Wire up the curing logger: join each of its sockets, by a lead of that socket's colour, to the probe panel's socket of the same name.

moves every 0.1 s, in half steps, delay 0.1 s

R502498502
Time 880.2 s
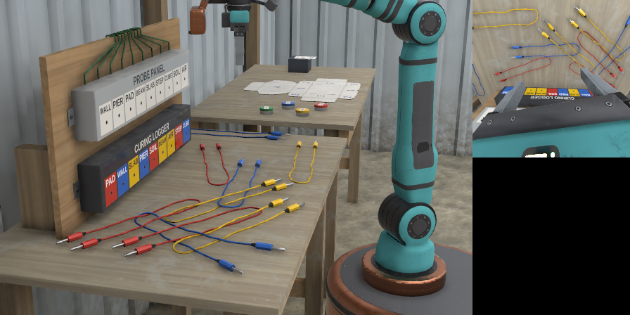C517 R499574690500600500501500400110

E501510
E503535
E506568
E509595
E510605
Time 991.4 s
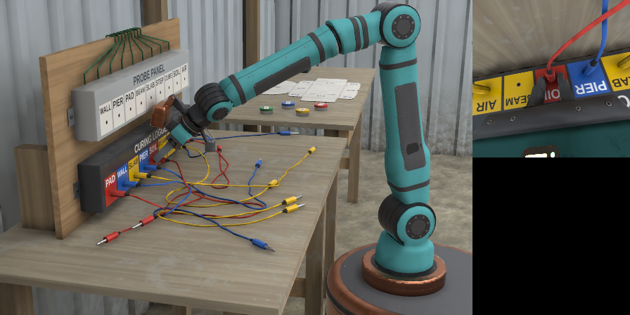C517 R440644702431571513481500402044

R504496499
R511486496500504500500
R525470491500510498500
R553456477499526496500
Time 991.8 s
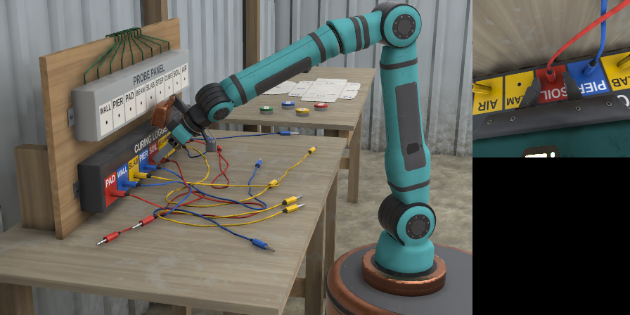C517 R442642701431571515479500402044

R582452456499546494500
R611462434496566493500
R628476416495582491500
R638494408493590490500
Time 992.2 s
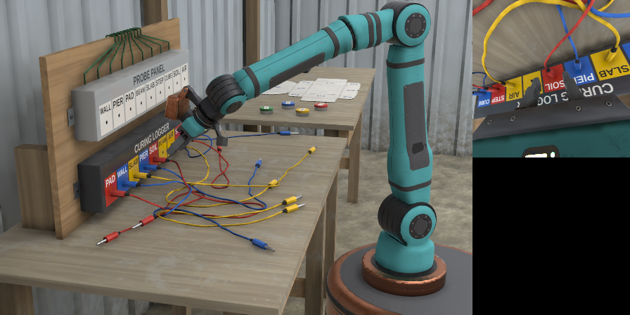C517 R456635693440573532453499412044

R640506400494596490500
R645510399492598491500
R648512396491598492500
R648512396487598494500
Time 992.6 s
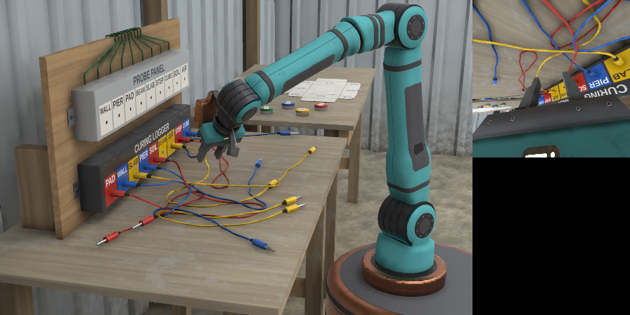C517 R484637673474578556409499459044

R649512394486600496500
R643510400487598496500
R631508406488592496500
R604508426490578496500
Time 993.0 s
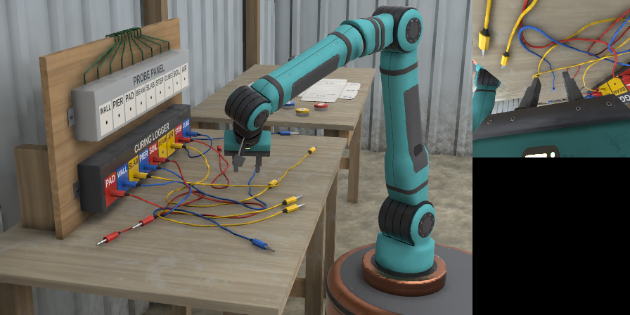C517 R509639655507583556401498516044

R573504448491560497500
R542502471494538500500
R519500488496520500500
hold
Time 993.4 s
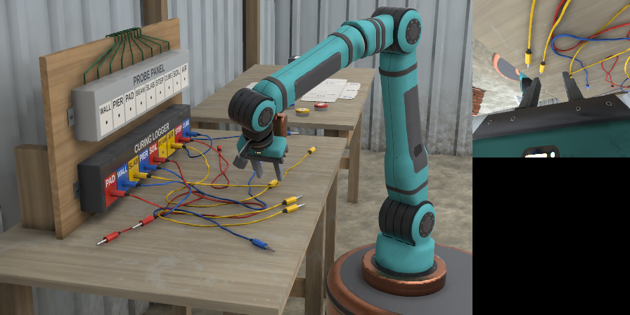C517 R518640648522585548410499543044

R503498501499504498500
hold
hold
hold
R513514513502502499494
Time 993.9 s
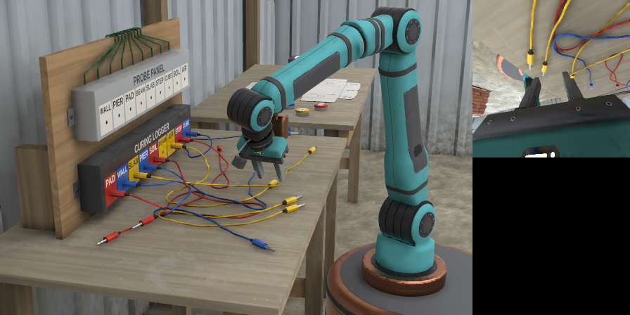C517 R519640648524585548410500544044

R529532526504506498500
R544554543507512496500
R552568550509514495500
R551574548511512494500
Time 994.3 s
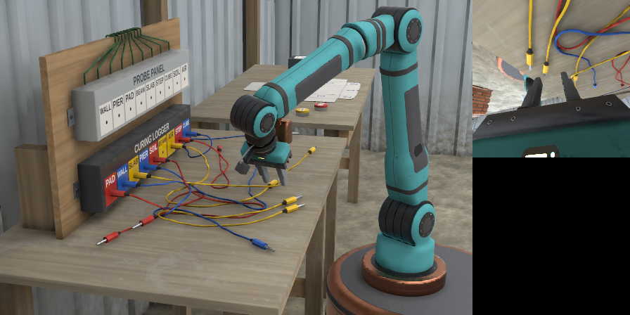C517 R522645651526583549412500547038

R543570540509510495500
R530554527507506496500
R518538517
R508520509
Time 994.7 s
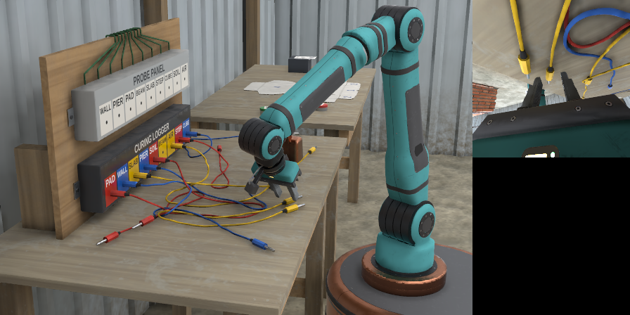C517 R530658659532579552415500553038

R503508505502500499500
hold
hold
R503498501500500500469
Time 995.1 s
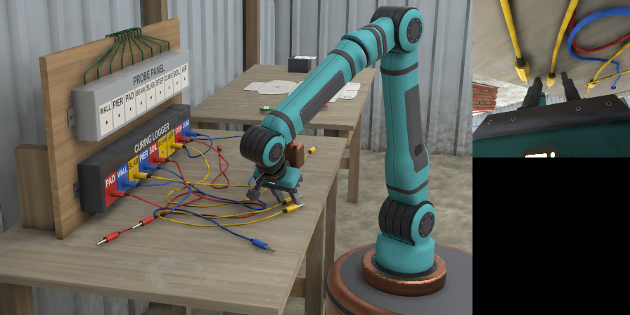C517 R531660660533579552415500553038

hold
hold
hold
R499494503
